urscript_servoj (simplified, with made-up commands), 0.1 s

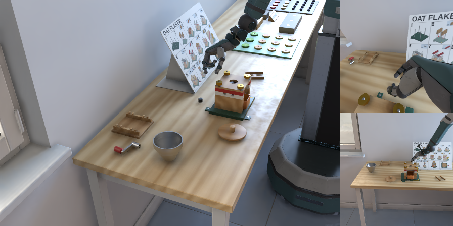R joints 44 57 95 -20 67, 573 -439 136, 69 11 -72, -3 -98 -18, 18, tips 15 24 124, 15 70 125, 6 44 74. Torso joints 756. Base. Camera 1874 87 849, -73 -41 -54, -46 89 -5
servoj([0.7629, 0.9974, 1.6621, -0.3405, 1.1648])
rq_move(206)
set_thumb([0.015, 0.024, 0.124])
set_index([0.015, 0.070, 0.125])
set_middle([0.006, 0.044, 0.074])
set_torso([0.756])
set_base([0.000, 0.000, 0.0000])

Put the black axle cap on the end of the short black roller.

servoj([0.7653, 1.1423, 1.4437, -0.2258, 0.9692])
rq_move(207)
set_index([0.015, 0.070, 0.126])
set_middle([0.006, 0.044, 0.075])
set_base([0.000, 0.000, 0.0003])
